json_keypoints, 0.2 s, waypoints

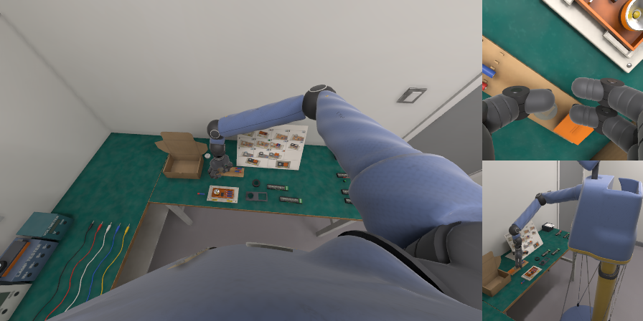R 647 71 58, 1 3 -100, -41 91 2, 15, tips 0 -20 158, 15 18 160, -15 18 160. Base. Head -5 55. Camera 130 -9 934, 57 -5 -82, -9 -100 0
{"arm": {"points": [646.0, 67.6, 178.0, 654.3, 55.1, 57.7, 639.7, 87.2, 58.5], "thumb": [0.0, -19.5, 158.4], "index": [15.2, 18.2, 160.2], "middle": [-15.2, 18.3, 159.8]}, "base": [0.0, 0.0, 0.000], "head": [-0.087, 0.960]}

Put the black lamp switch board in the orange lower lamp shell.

{"arm": {"points": [671.3, 33.4, 165.8, 676.4, 21.9, 45.2, 668.1, 56.3, 46.7], "thumb": [0.0, -19.1, 158.4], "index": [15.2, 18.5, 160.1], "middle": [-15.2, 18.4, 159.7]}}
